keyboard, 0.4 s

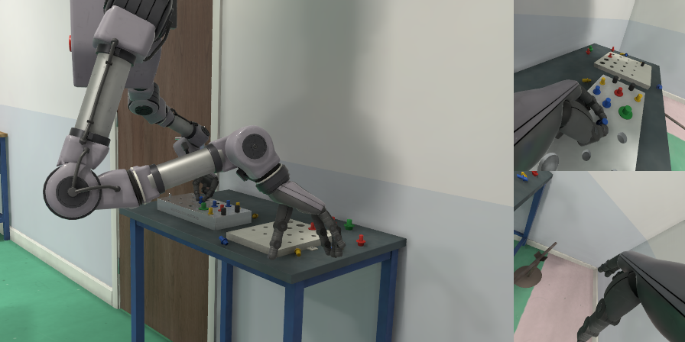R 95 342 1033, 5 98 -18, 96 1 29, 96, tips 15 -12 123, 26 105 124, 5 106 125, -16 106 122, -40 102 103. L -170 446 1882, -16 73 -66, -99 -15 7, 0, tips 15 -35 124, 21 -56 125, 5 -45 63, -12 -42 56, -28 -40 51. Base. Camera 500, 1 18 98, 100 -3 0

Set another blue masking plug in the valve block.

L> d1 f1 w2
